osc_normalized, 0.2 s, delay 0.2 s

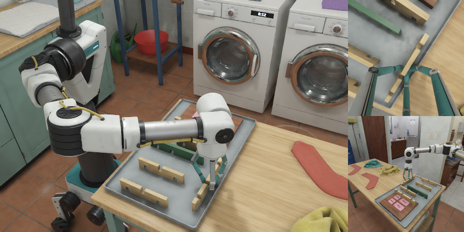R 654 -168 24, 0 0 -100, 100 -4 0, 8, tips 0 -16 200, 7 5 198, -5 5 199. Base. Camera 902 -824 857, -38 68 -62, 89 46 -4

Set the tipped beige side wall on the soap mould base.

[-0.002, 0.004, 0.156, 0.001, 0.001, -0.007, 1.00, 0.000, 0.000, 0.000, 0.000, 0.000, 0.000, 0.000, 0.000, 0.000, 0.000, 0.000, 0.000]
